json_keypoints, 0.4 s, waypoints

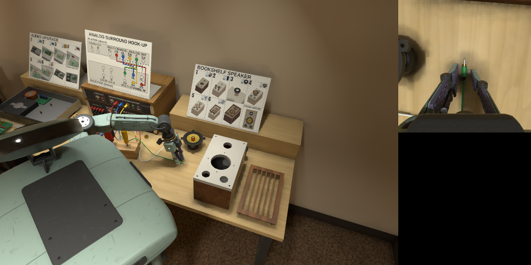R 293 -547 829, -22 -14 -97, -54 84 1, 26. Base. Camera -506 -9 1921, 56 -47 -68, -64 -76 1
{"arm": {"points": [319.5, -530.6, 945.1, 305.6, -566.5, 829.1, 280.5, -527.7, 829.3]}, "base": [0.0, 0.0, 0.000]}

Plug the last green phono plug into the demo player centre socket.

{"arm": {"points": [319.2, -530.4, 937.1, 305.8, -566.4, 821.1, 280.3, -527.8, 821.3]}, "base": [0.0, -0.4, 0.000]}
